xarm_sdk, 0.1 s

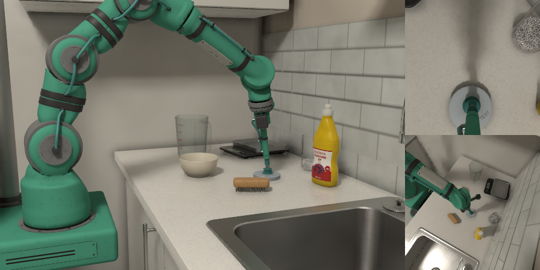R 658 80 6, 19 10 -98, 87 -48 12, 40. Camera 80 -1001 345, 32 93 -18, 95 -32 0
arm.set_servo_cartesian([658.5, 79.9, 6.1, 172.9, -10.5, 62.3])
arm.set_gripper_position(850)

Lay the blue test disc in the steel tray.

arm.set_servo_cartesian([657.3, 79.7, 5.0, 173.0, -10.6, 62.3])
arm.set_gripper_position(0)
